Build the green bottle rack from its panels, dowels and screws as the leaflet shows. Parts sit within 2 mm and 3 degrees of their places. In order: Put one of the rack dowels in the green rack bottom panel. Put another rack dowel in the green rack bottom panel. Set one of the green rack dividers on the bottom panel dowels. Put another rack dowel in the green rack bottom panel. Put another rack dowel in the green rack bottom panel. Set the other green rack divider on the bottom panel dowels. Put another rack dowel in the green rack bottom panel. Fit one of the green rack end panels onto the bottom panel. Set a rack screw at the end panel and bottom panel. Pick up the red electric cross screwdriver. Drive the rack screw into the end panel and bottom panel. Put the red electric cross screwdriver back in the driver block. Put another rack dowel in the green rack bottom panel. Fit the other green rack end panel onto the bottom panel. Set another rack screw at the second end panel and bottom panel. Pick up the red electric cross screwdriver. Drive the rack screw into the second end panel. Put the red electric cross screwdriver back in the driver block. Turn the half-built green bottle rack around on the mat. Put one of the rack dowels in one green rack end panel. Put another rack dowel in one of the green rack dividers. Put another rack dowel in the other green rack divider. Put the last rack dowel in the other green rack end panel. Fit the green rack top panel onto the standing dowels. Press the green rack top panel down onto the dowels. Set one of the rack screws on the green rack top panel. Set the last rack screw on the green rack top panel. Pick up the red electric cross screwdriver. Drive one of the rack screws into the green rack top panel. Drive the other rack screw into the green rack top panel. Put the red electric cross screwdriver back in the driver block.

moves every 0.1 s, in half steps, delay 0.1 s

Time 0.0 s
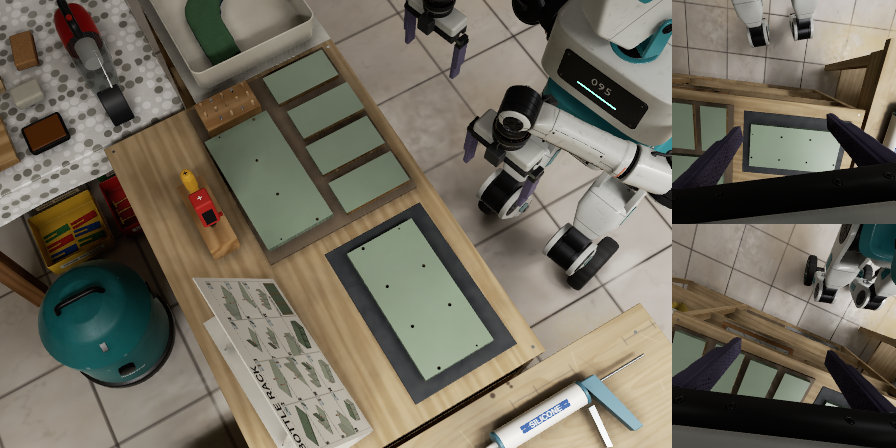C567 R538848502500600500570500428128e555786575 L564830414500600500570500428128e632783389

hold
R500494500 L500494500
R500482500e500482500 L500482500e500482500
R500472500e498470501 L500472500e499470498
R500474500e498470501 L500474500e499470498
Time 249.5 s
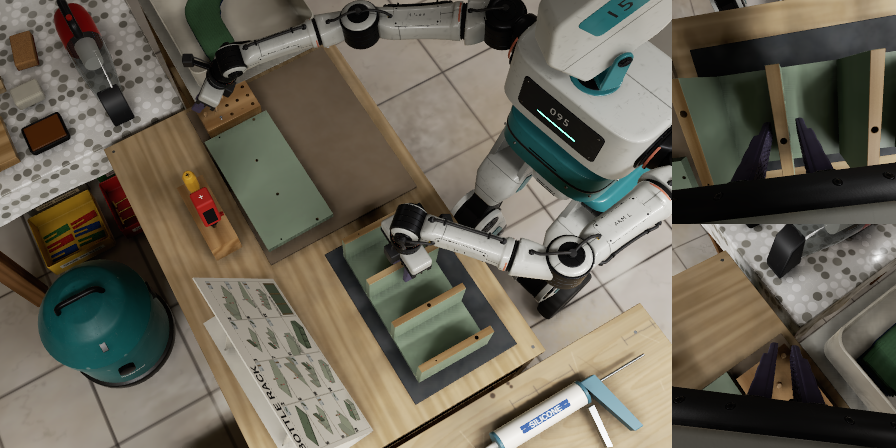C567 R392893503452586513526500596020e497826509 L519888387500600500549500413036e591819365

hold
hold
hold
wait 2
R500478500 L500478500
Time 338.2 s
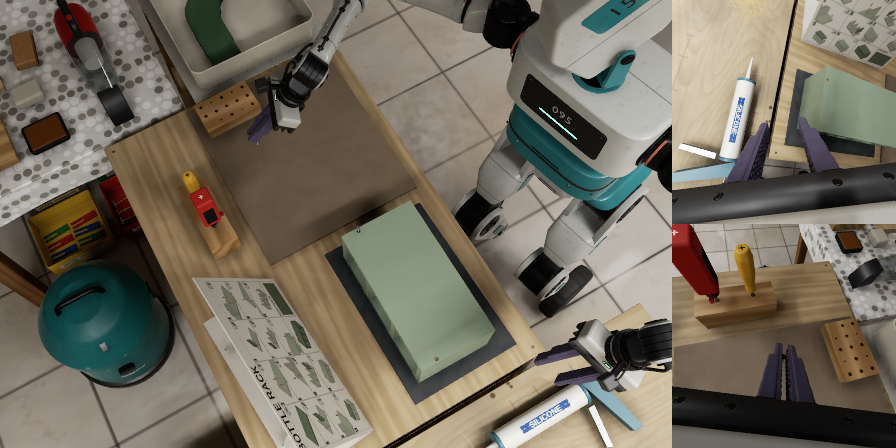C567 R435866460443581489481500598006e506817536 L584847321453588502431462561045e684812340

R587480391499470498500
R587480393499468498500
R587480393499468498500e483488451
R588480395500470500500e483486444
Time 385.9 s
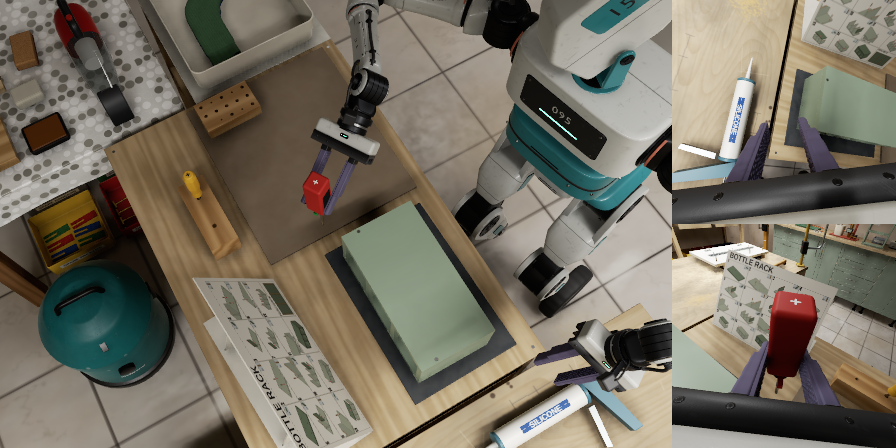C567 R469840404455551427415500553042e502815528 L583848321453588502431462561045e684811340

R375524522501532502500
R377528522501532502500
R377526522499530502500
R379524521498530501500
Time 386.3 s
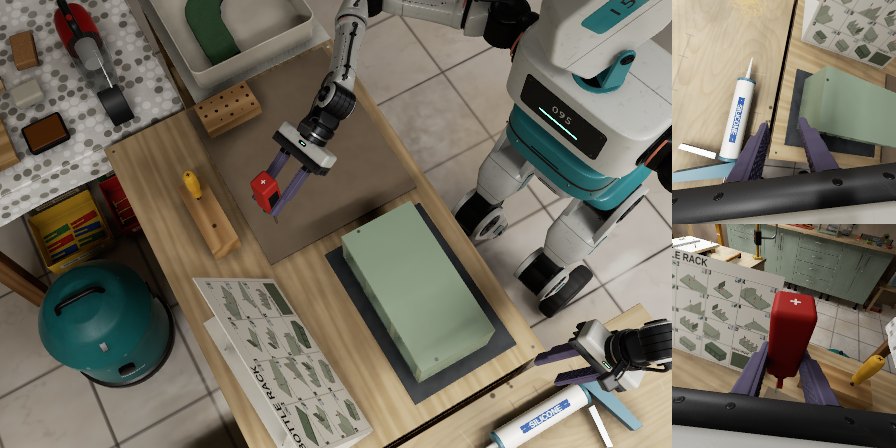C567 R442846409439552440430500571042e500817522 L584848321453588502431462561045e684811340

R385524520500528500500
R397520518501526502500
R423514515499520502500
R450508508499514502500
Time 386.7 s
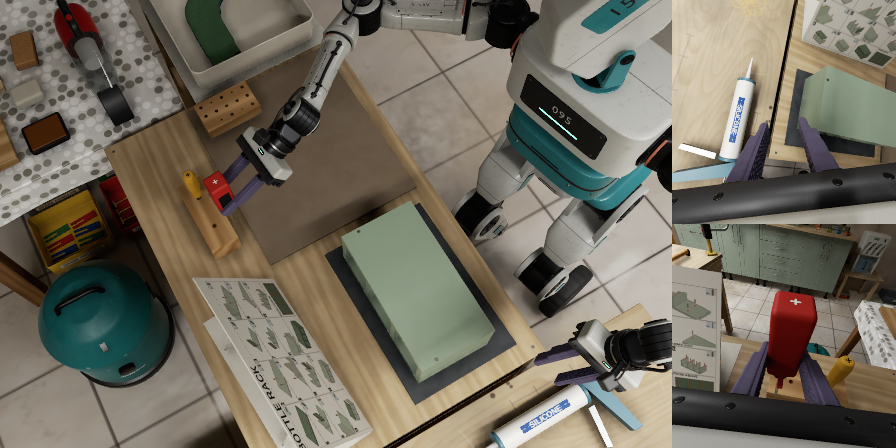C567 R416852413428552454446500584042e498819511 L584848321453588502431462561045e684811340

R476502505
hold
hold
hold
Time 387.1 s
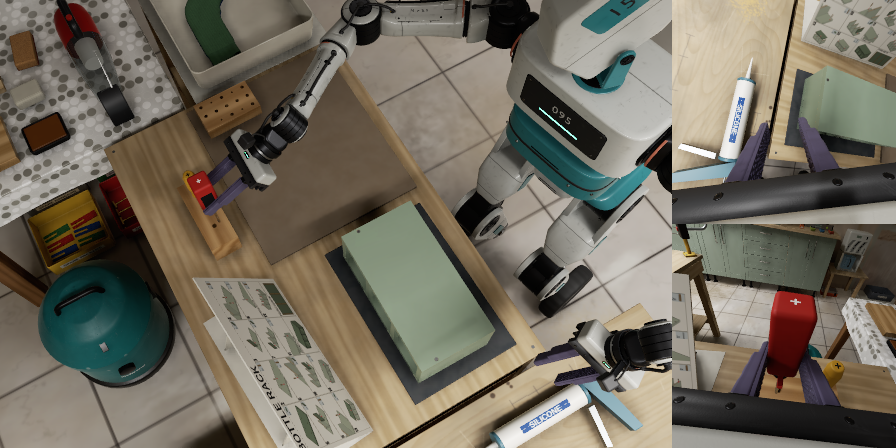C567 R409854414425551458451500587042e498820507 L584848321453588502431462561045e684811340

hold
R500498500
R494500500
R484506501
R481512499
R485518500
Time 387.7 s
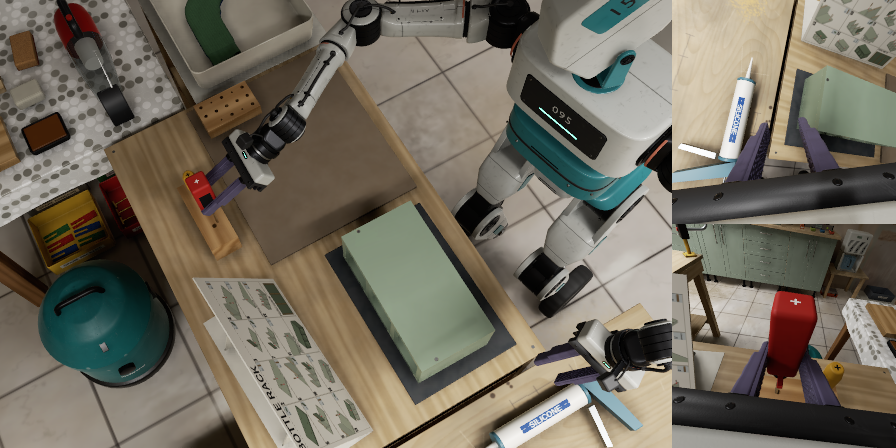C567 R408854414425551458451500587042e498820506 L584848321453588502431462561045e684811340

R492526500
R496534501
R500544500
R502554501
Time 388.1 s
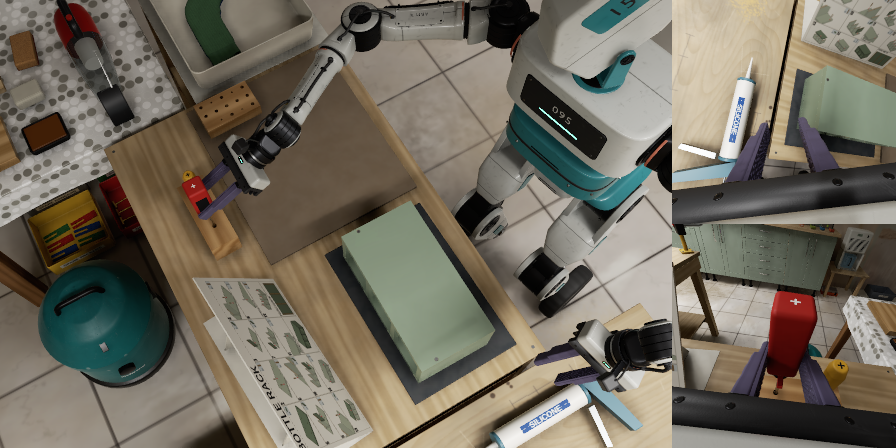C567 R405860414425551458451500587042e498823505 L584848321453588502431462561045e684811340

R500554500
R500546500
R501530502
R502512501
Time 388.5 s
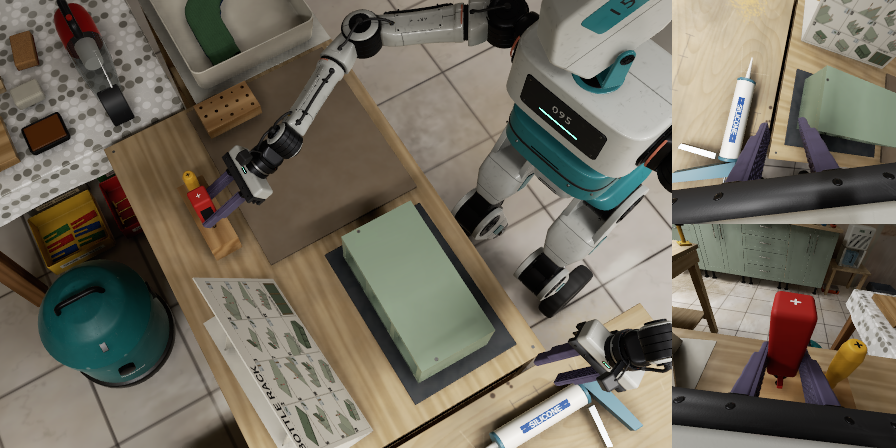C567 R405872414425551458451500587042e499828504 L584848321453588502431462561045e684811340

hold
hold
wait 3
R500496500
hold
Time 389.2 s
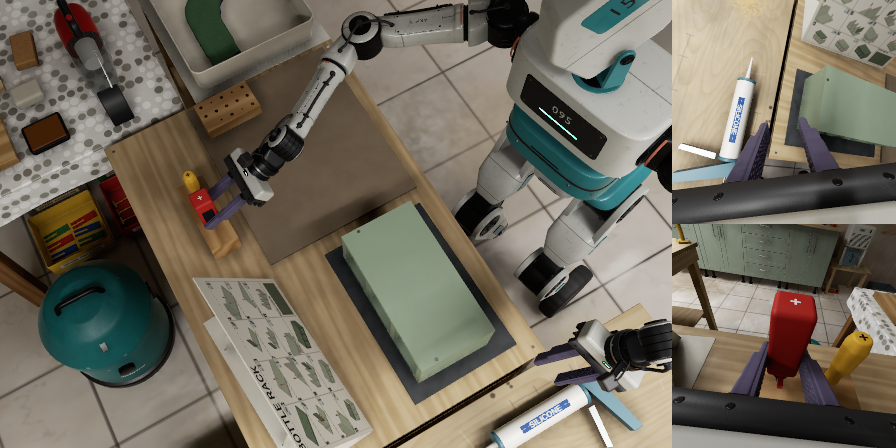C567 R405874414425551458451500587042e499828504 L584848321453588502431462561045e684811340

hold
hold
R500498500500500500526
hold
hold
